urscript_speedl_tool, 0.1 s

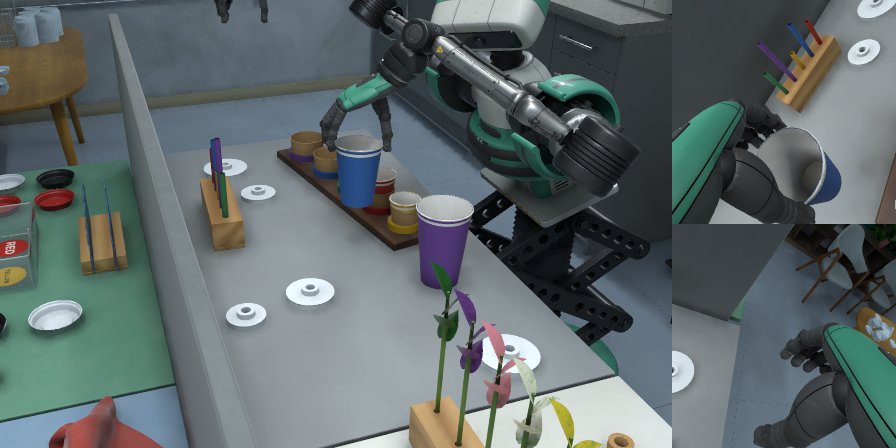R -212 383 1702, 0 100 0, -100 0 3, 76, tips 15 1 125, 21 92 126, 4 92 125, -12 92 122, -27 93 108. L 40 491 1205, 0 100 -2, 98 0 -18, 82, tips 15 1 125, 21 -95 126, 4 -95 126, -12 -91 121, -28 -92 108. Base. Camera 1495, 0 48 88, 100 0 0

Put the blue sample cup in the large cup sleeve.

speedl(in_tool([0.000, 0.000, 0.000, 0.00, 0.00, 0.00]), a=5) # right
rq_move(54) # right
set_thumb([0.000, 0.000, 0.000]) # right
set_index([0.000, 0.000, 0.000]) # right
set_middle([0.000, 0.000, 0.000]) # right
set_ring([0.000, 0.000, 0.000]) # right
set_little([0.000, 0.000, 0.000]) # right
speedl(in_tool([0.210, -0.084, -0.034, 0.00, 0.02, 0.17]), a=5) # left
rq_move(78) # left
set_thumb([0.000, 0.000, 0.000]) # left
set_index([0.000, 0.000, 0.000]) # left
set_middle([0.000, 0.000, 0.000]) # left
set_ring([0.000, 0.000, 0.000]) # left
set_little([0.000, 0.000, 0.000]) # left
set_base([0.000, 0.000, 0.00])
